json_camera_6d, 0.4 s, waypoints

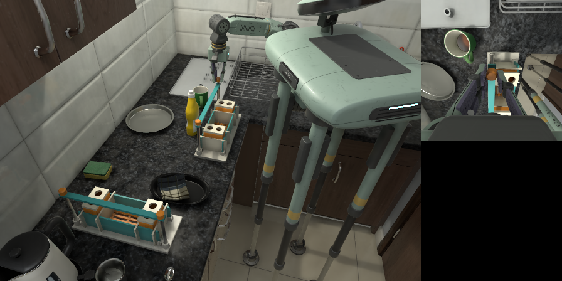R 35 -292 1410, 0 75 66, 97 17 -20, 20. Base. Camera 907, 0 -76 -65
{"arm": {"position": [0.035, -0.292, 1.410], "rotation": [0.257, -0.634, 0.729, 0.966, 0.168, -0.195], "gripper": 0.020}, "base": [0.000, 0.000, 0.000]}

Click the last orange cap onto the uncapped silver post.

{"arm": {"position": [0.036, -0.286, 1.414], "rotation": [0.257, -0.633, 0.730, 0.966, 0.168, -0.195], "gripper": 0.012}, "base": [0.000, 0.000, 0.000]}
